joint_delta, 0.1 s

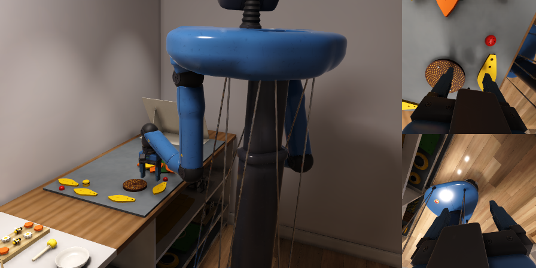R joints 0 -32 128 0 -96 0, 240 -215 768, 0 0 -100, 0 -100 0, 94. L joints 16 -11 122 1 -110 -62, 346 289 811, 0 -1 -100, -73 -69 1, 70. Torso joints 657. Base. Camera -1100 683 1527, 87 -39 -32, -40 -92 4

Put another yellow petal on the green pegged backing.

L565491506494505624500 B500500500
